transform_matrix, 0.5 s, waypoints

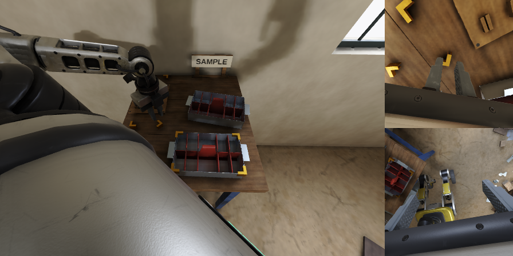R 338 -208 459, 0 0 -100, 0 -100 0, 110. L 270 392 57, 0 0 -100, 100 -4 0, 22. Base. Head 42 54. Camera 94 49 464, 44 40 -81, 67 -74 0
right matrix: 1.000 -0.001 0.000 0.338 -0.001 -1.000 0.001 -0.208 0.000 -0.001 -1.000 0.459; gripper: 0.110
left matrix: 0.040 0.999 0.000 0.270 0.999 -0.040 -0.002 0.392 -0.002 0.001 -1.000 0.057; gripper: 0.022
base: 0.000 0.000 0.000
head: 0.738 0.938

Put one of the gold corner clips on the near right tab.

left matrix: 0.017 1.000 0.000 0.270 1.000 -0.017 -0.001 0.393 -0.001 0.000 -1.000 0.017
